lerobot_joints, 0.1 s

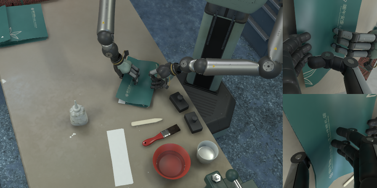R joints 50 67 -87 88 -51 14 7, 396 -347 20, -8 46 -88, -14 87 47, 1, tips 0 -9 144, 23 21 147, 0 10 144, -23 22 147. L joints 52 6 -104 86 -15 -23 -119, 385 -261 60, 15 -73 -67, 13 -66 74, 3, tips 0 -23 107, 23 -44 147, 0 -44 147, -23 -44 147. Torso joints 800. Camera 1350 3 1425, -53 -16 -83, -36 93 5
{"right_j1.pos": 49.7, "right_j2.pos": 67.1, "right_j3.pos": -87.3, "right_j4.pos": 88.1, "right_j5.pos": -50.8, "right_j6.pos": 14.3, "right_j7.pos": 7.0, "right_grip.pos": 1, "right_thumb_x.pos": 0.0, "right_thumb_y.pos": -8.7, "right_thumb_z.pos": 143.8, "right_index_x.pos": 23.0, "right_index_y.pos": 20.9, "right_index_z.pos": 146.7, "right_middle_x.pos": 0.0, "right_middle_y.pos": 9.8, "right_middle_z.pos": 143.6, "right_ring_x.pos": -23.0, "right_ring_y.pos": 21.6, "right_ring_z.pos": 146.5, "left_j1.pos": 52.0, "left_j2.pos": 5.9, "left_j3.pos": -103.8, "left_j4.pos": 86.1, "left_j5.pos": -14.8, "left_j6.pos": -23.2, "left_j7.pos": -119.4, "left_grip.pos": 3, "left_thumb_x.pos": 0.0, "left_thumb_y.pos": -23.1, "left_thumb_z.pos": 106.8, "left_index_x.pos": 23.0, "left_index_y.pos": -43.9, "left_index_z.pos": 146.7, "left_middle_x.pos": 0.0, "left_middle_y.pos": -44.0, "left_middle_z.pos": 146.6, "left_ring_x.pos": -23.0, "left_ring_y.pos": -43.9, "left_ring_z.pos": 146.6, "t1.pos": 799.6}

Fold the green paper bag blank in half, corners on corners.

{"right_j1.pos": 49.5, "right_j2.pos": 66.7, "right_j3.pos": -87.5, "right_j4.pos": 87.5, "right_j5.pos": -50.7, "right_j6.pos": 14.3, "right_j7.pos": 6.8, "right_grip.pos": 0, "right_thumb_x.pos": 0.0, "right_thumb_y.pos": -4.2, "right_thumb_z.pos": 142.1, "right_index_x.pos": 23.0, "right_index_y.pos": 20.6, "right_index_z.pos": 146.7, "right_middle_x.pos": 0.0, "right_middle_y.pos": -2.7, "right_middle_z.pos": 138.7, "right_ring_x.pos": -23.0, "right_ring_y.pos": 20.8, "right_ring_z.pos": 146.5, "left_j1.pos": 50.9, "left_j2.pos": 5.4, "left_j3.pos": -104.7, "left_j4.pos": 83.5, "left_j5.pos": -13.2, "left_j6.pos": -21.7, "left_j7.pos": -120.7, "left_grip.pos": 3, "left_thumb_x.pos": 0.0, "left_thumb_y.pos": -23.1, "left_thumb_z.pos": 108.8, "left_index_x.pos": 23.0, "left_index_y.pos": -44.7, "left_index_z.pos": 147.0, "left_middle_x.pos": 0.0, "left_middle_y.pos": -44.7, "left_middle_z.pos": 147.0, "left_ring_x.pos": -23.0, "left_ring_y.pos": -44.7, "left_ring_z.pos": 147.0, "t1.pos": 799.3}
